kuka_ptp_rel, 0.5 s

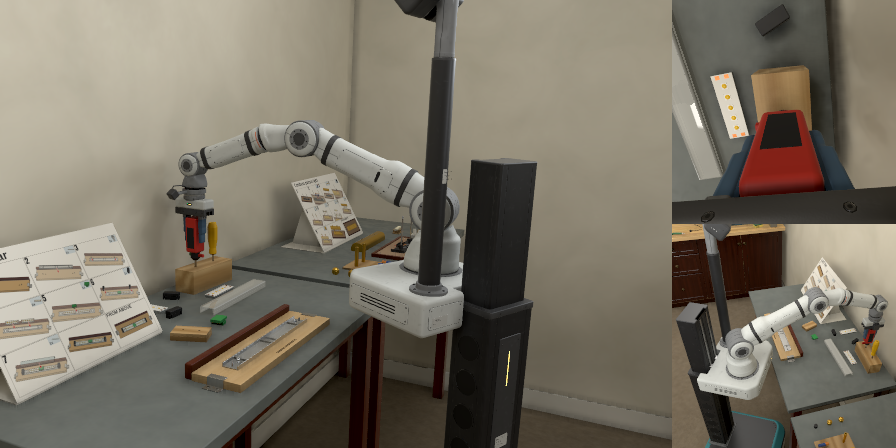R joints -32 61 50 0 70 97, 675 386 161, -1 0 -100, 90 43 -1, 42. Torso joints 609. Base. Camera -1023 1170 587, 77 -60 -20, -61 -79 3

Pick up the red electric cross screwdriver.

PTP_REL {A1 0.00, A2 -1.12, A3 -0.56, A4 0.00, A5 1.64, A6 0.00}
GRIP(31.8)
